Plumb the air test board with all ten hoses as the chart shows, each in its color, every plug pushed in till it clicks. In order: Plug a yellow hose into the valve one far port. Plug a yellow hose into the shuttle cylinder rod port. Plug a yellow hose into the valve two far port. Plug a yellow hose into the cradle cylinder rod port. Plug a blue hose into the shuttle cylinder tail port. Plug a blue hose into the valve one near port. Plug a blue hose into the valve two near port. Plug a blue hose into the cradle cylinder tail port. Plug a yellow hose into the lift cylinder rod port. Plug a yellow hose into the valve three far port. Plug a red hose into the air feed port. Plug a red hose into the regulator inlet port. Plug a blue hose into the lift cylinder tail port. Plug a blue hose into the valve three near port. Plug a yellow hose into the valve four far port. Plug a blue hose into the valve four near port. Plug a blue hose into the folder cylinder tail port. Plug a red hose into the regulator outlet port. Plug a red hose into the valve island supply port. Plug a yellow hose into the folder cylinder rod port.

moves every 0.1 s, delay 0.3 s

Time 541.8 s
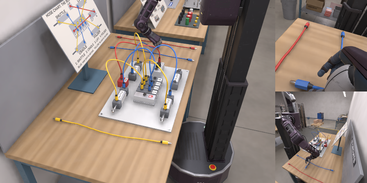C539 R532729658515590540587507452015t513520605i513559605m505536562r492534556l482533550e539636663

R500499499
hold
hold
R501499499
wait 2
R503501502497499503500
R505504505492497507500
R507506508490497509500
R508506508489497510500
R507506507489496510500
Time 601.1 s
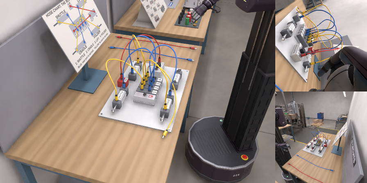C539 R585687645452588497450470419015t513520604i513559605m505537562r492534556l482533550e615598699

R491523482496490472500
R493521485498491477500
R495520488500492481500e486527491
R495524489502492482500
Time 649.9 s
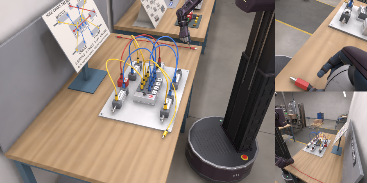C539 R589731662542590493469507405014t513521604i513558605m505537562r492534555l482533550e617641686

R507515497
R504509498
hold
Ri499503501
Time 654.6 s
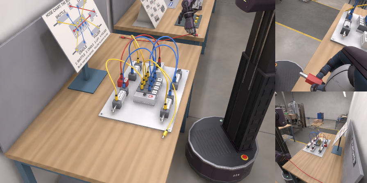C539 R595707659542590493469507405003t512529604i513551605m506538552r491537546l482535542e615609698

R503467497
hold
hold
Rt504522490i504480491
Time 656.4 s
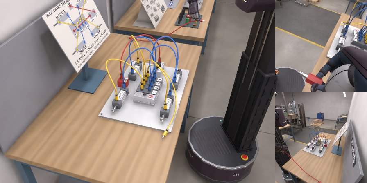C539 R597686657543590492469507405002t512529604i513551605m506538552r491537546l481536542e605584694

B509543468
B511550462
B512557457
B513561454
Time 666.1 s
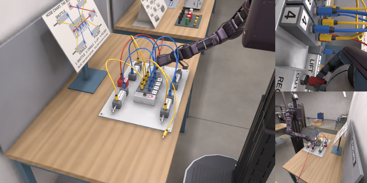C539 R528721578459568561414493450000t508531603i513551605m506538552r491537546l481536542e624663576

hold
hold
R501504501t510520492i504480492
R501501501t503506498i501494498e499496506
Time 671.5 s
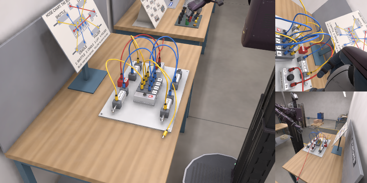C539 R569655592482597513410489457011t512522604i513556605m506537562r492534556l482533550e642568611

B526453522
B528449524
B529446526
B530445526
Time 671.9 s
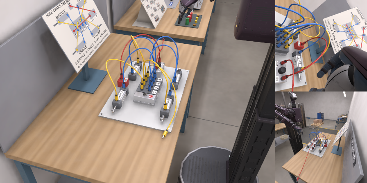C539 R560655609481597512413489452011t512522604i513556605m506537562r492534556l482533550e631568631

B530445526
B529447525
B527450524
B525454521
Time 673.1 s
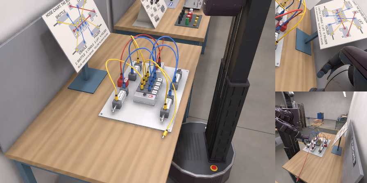C539 R523656654480598508423489437011t512522604i513556605m506537562r492534556l482533550e591567686

hold
hold
hold
hold
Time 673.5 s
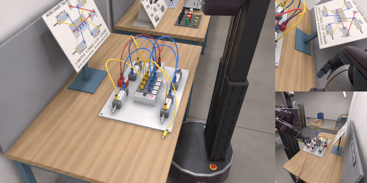C539 R523655653479597508423489437011t512522604i513556605m506537562r492534556l482533550e591568687

hold
hold
R500502498
R500510499e501511501
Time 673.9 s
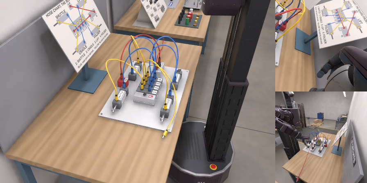C539 R523655654479598508423489437011t512522604i513556605m506537562r492534556l482533550e591568687

R499519500e501520501
R499525499e501525501
R499524499e500525501
R500521498e501522500
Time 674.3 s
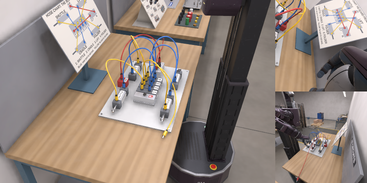C539 R523658654479598508423489437011t512522604i513556605m506537562r492534556l482533550e591572687

R500514498e502515498
hold
hold
hold
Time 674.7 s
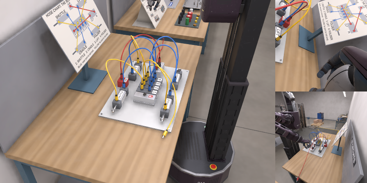C539 R523668654479598508423489437011t512522604i513556605m506537562r492534556l482533550e591581687

hold
hold
R509506504500498503500t500498500i499502500
R519512508501496506500
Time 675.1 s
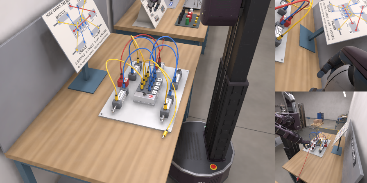C539 R523668654479598508423489437011t512522604i513556605m506537562r492534556l482533550e591581687

R526513510502494508500i500502500
R528512511502493507500
R528512513503491507500
R530514520506485508500
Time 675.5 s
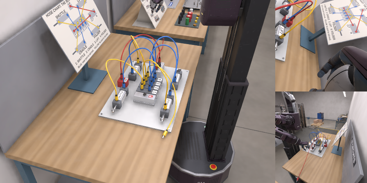C539 R529672657472596508427484433014t512520604i512558605m506537562r492534556l482533550e601588689

R532515527509478509500
R528515530511473507500
R519513528511471504500
R511512525512470501500
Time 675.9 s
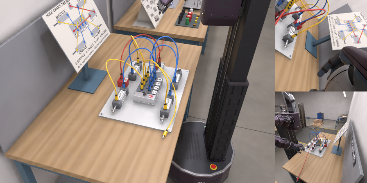C539 R541677665459591508445482419014t512520604i513558605m506537562r492534556l482533550e619597688

R505511522512469499500
R502511519511469497500
R501511517511469496500
R500512516511470495500
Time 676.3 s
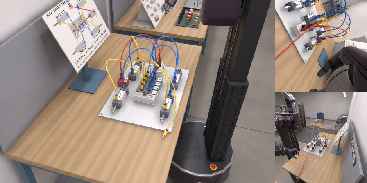C539 R547682675453588503484495401014t512520604i513558605m506537562r492534556l482533550e618600689

R499513515511470494500
R498514513511470493500
R498514511511470493500
R497516510511470492500
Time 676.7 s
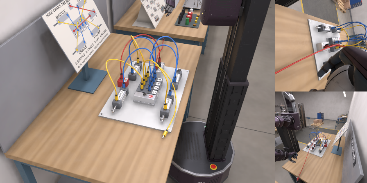C539 R548687682458591497527509404014t512520604i513558605m506537562r492534556l482533550e608604692

R497518510511471491500
R497521509511471490500
R497523507511472490500
R497526505511473490500e470521497
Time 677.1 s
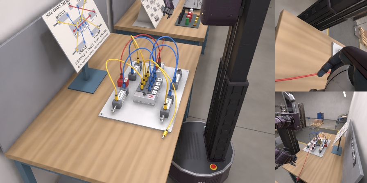C539 R547693687470595495565516426014t512520604i513558605m506537562r492534556l482533550e597612693

R498528504511475490500e466515495
R498533504512475490500e461513492
R498542504512475489500e456516488
R499546502510481491500e458521485
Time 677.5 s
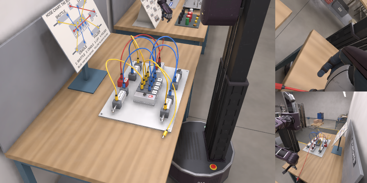C539 R547704690485599500590514458014t512520604i513558605m506537562r492534556l482533550e585620692

R499544502506490496500e468523485
R502537500
R502529499
R502518499
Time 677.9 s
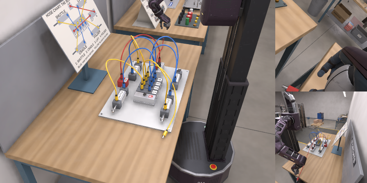C539 R547721692495599510599506484014t512520604i513558605m506537562r492534556l482533550e569628687

R501508499
hold
hold
hold
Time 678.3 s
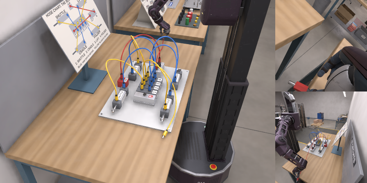C539 R547730693495599510599506484014t512520604i513558605m506537562r492534556l482533550e565633684

R500499499
hold
hold
R500498498
hold
R500499499
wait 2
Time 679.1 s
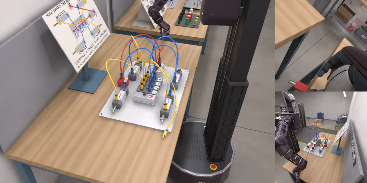C539 R547730692495599510599507484014t512520604i513558605m506537562r492534556l482533550e565633684

R499507500502499498500
R498514502503498496500
R497518503504497495500
R497518503504497495500
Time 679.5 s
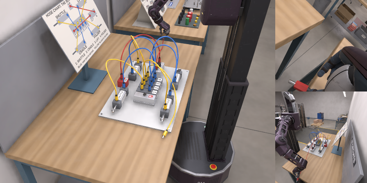C539 R547731693496599511599506485014t512520604i513558605m506537562r492534556l482533550e564634683

R498517502503497497500
R500515501
R501509501
R501504500
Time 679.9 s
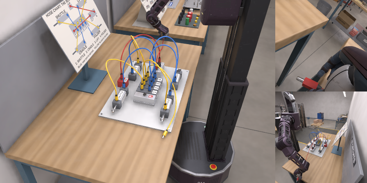C539 R546738694502599515599500489014t512520604i513558605m506537562r492534556l482533550e559642677

hold
hold
hold
hold
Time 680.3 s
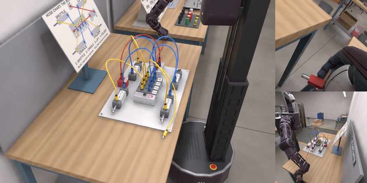C539 R546741695501599516599500489014t512520604i513558605m506537562r492534556l482533550e558645675

R501500498
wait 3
Rt500505500i500495500
hold
Rt500505500i500495500
Rt500504500i500495500
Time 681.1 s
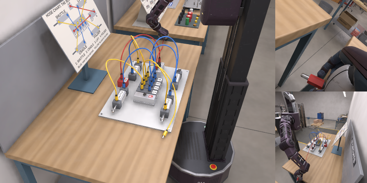C539 R546741694501599516599500489014t512521604i513557605m506537562r492534556l482533550e558645675

Rt500504500i500495500
Rt500504500i500495500
Rt500501500i500498500
Rt501505498i501494498r500500499l500500499
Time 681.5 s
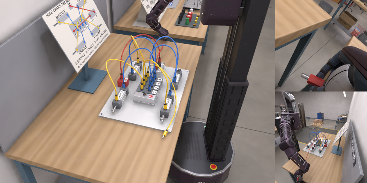C539 R546741694501599516599500489005t512526605i513551606m506537562r492534556l482533550e558645675

Rt501510497i502489496m500500498r500500498l500500498
Rt501514495i502486494m500500497r500500497
Ri502487495l501500498
Rt501514495m500500497r500500498l501500498
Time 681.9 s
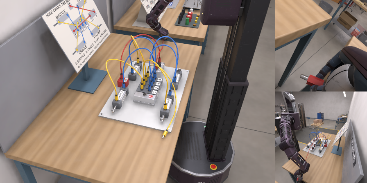C539 R546741694501599516599500489003t513527604i513550605m506537562r492534555l482533549e558645675

Rm500500497r500500498
Rr500500498l500500498
hold
Rt502517495i503484494m500500497r500500498l500500498
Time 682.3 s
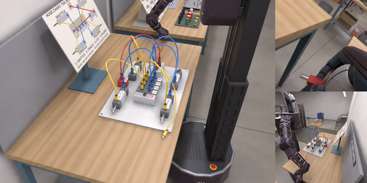C539 R546741695501599516599500489003t512528604i513549605m506537558r492533552l483533547e558645675

Rt503526489i505475488r500500498
Rt504530485i506471484l500501498
Rt504531485i506470483m500501498r500501498
R501498499
R501494499l500501499
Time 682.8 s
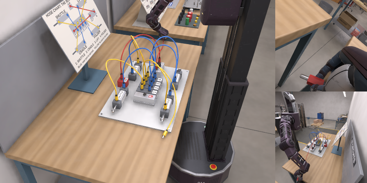C539 R546741694501599516599500489002t512529604i514549605m506537555r492533550l482533545e558645675

R501487499t505530484r500501499
R500471499
R500459499
R501468499
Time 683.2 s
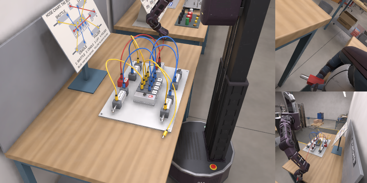C539 R546740694501599516599500489002t512529604i513549605m506538553r492534548l482535543e559642676

Rt505530485r499501499
hold
R500499499
R500499499
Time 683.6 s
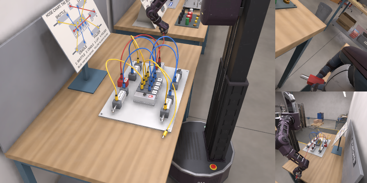C539 R546728695501599516599501489002t512529604i513549605m506538553r492535547l482535543e563633682

hold
hold
hold
hold
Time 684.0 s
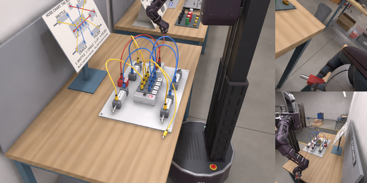C539 R546728695501599516599500489002t512529604i513549605m506538553r491536547l482535543e563633682

R500489495500502501500
R500478490500505503500
R499467484499510508500
R499461479498515512500
R499454474496520515500
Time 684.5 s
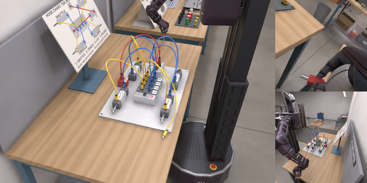C539 R546723693500599516599502486002t513529604i513549605m506538553r491536547l482535543e565630684

R498450470494524515500
R496448466492526514500
R494449464490526513500
R492450463488525511500
